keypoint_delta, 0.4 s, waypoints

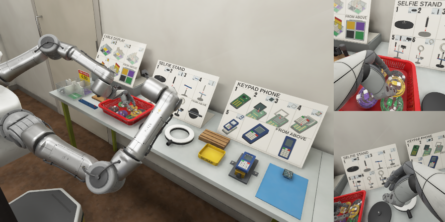R -5 467 874, -33 71 63, 89 0 47, 16, tips 16 35 134, 26 67 135, 7 67 135, -11 43 71. L -165 639 1085, 58 81 -6, -11 0 -99, 21, tips 14 -24 134, 17 -77 135, 7 -47 80, -11 -43 71. Base. Camera 705, 3 52 85, 100 -5 0

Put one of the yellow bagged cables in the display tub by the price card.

R500500500503500503495500499t500500500i500499500r500500500 L516538495501500496502499505t500500500i500500500m500500499r500500499 B500500500
